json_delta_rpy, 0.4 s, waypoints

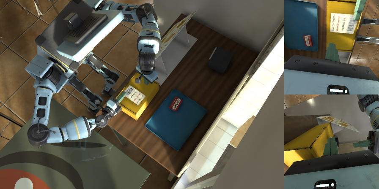R 447 -99 958, 5 99 -14, 1 14 99, 0. L 547 -7 1053, 0 -10 -99, -97 22 -2, 0. Base. Camera 893 -473 2269, -25 30 -92, 85 53 -6

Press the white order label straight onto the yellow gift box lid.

{"right": {"position": {"x": -0.3, "y": -0.5, "z": -1.2}}, "left": {"position": {"x": -21.0, "y": -65.3, "z": -58.2}, "rotation": {"roll": 5.3, "pitch": 0.0, "yaw": 9.3}}, "base": {"forward": 0.2, "left": 0.0, "turn_left": 0.0}}
